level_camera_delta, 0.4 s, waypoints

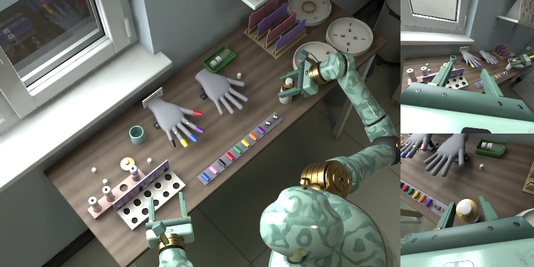R 226 1351 915, -72 68 12, 17 0 99, 54. L -129 1185 461, -14 23 96, 99 0 15, 66. Base. Camera 2164, -3 88 48, 100 4 0

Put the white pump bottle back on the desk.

R530480500500500500500 L500500500499500501500 B500500500
